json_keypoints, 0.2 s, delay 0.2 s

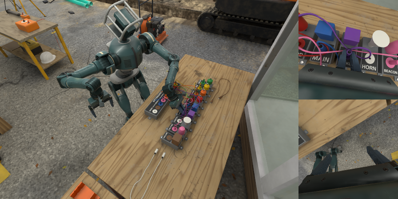R 399 -442 235, 0 0 -100, 0 -100 0, 110. L 661 13 69, 61 19 -77, 28 -96 -2, 14. Base. Camera 1065 -608 988, -53 42 -74, 65 75 -4
{"right": {"points": [399.3, -442.3, 354.8, 399.3, -377.2, 234.8, 399.3, -507.2, 234.8]}, "left": {"points": [588.6, -10.8, 161.6, 666.2, -3.6, 68.8, 656.7, 28.6, 69.4]}, "base": [0.0, 0.0, 0.000]}

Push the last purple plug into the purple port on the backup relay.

{"right": {"points": [398.9, -442.3, 354.9, 398.9, -377.3, 234.9, 398.9, -507.3, 234.8]}, "left": {"points": [588.7, -10.9, 162.7, 667.7, -8.8, 69.7, 655.1, 33.9, 70.6]}}
